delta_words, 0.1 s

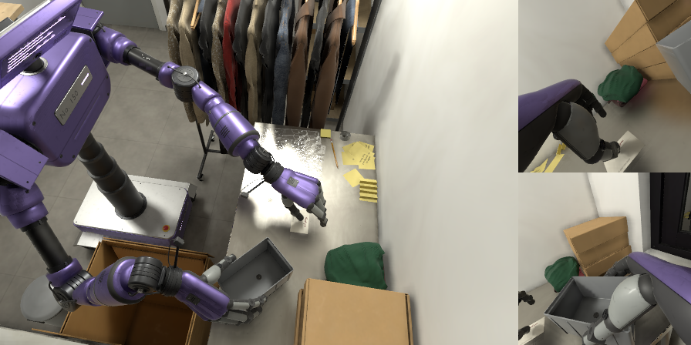R -59 1143 272, 62 64 45, 59 1 -81, 151, tips 25 -8 219, 36 169 220, 7 170 220, -23 170 214, -49 179 180. L 200 1229 534, 38 89 -24, -77 45 45, 50, tips 26 -29 217, 26 -135 219, 11 -76 130, -18 -71 116, -37 -68 104. Camera 1287, -1 85 53, 100 1 0

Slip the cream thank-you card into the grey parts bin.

R up 1 away 1 tipaway 0 close 14t501525504i499479503m500492500r500497500l500499501 L right 1 down 5 tipright 1t500500500i499500500m500500500r500500499l500500499
